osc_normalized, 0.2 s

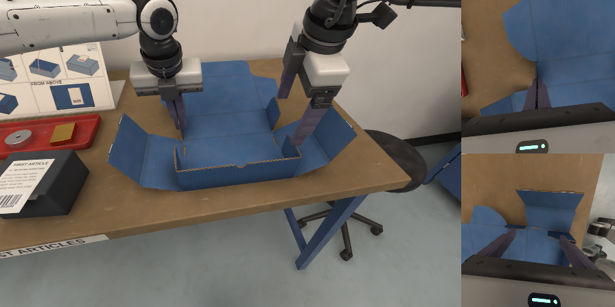R 508 -174 107, 25 1 -97, -97 1 -25, 118. L 586 73 47, 24 1 -97, 5 -100 0, 2. Base. Head -6 46. Camera 149 -8 375, 69 -7 -72, -10 -99 0

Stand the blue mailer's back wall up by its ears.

[0.000, 0.000, 0.000, 0.000, 0.000, 0.000, -0.85, -0.043, -0.002, 0.017, 0.008, -0.222, 0.002, 0.99, 0.000, 0.000, 0.000, 0.000, 0.000]
